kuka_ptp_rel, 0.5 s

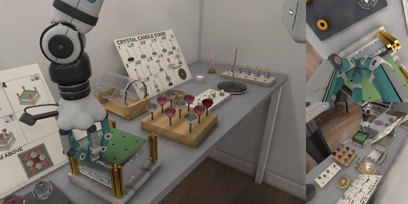R joints -32 59 91 -2 32 133, 528 291 110, -2 -4 -100, -15 -99 4, 12, tips 0 -12 145, 11 -3 147, 8 13 147, -8 13 147, -11 -3 147. Torso joints 880. Base. Camera 214 624 431, 38 -83 -41, -91 -40 -3

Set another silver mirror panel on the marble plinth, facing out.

PTP_REL {A1 0.01, A2 0.56, A3 -0.29, A4 -0.01, A5 -0.27, A6 0.01}
GRIP(30.1)
SET_thumb({thumb_x 0.0, thumb_y -7.5, thumb_z 1.1})
SET_index({index_x 7.3, index_y -4.8, index_z 0.3})
SET_middle({middle_x 4.3, middle_y 5.9, middle_z 1.1})
SET_ring({ring_x -4.8, ring_y 6.1, ring_z 0.9})
SET_little({little_x -7.0, little_y -5.4, little_z 0.1})
